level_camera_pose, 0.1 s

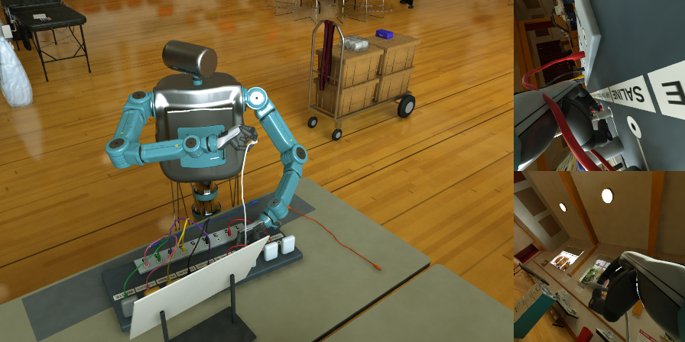R 0 760 1401, 90 44 -2, 44 -90 -1, 1, tips 17 34 107, 19 56 108, 7 45 63. L -43 1195 1305, -15 54 -83, 98 0 -18, 10, tips 17 -29 106, 18 -65 108, 6 -43 73. Base. Camera 1244, 0 53 85, 100 0 0
R500690600590544498544410499001t500500500i500500500m500500500 L489799576485554417598500482010t500500500i500500500m500500500 B500500500

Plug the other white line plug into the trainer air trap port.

R500690600590544498544410499000t502514493i503486490 L490797579485554417598500482009m500500501
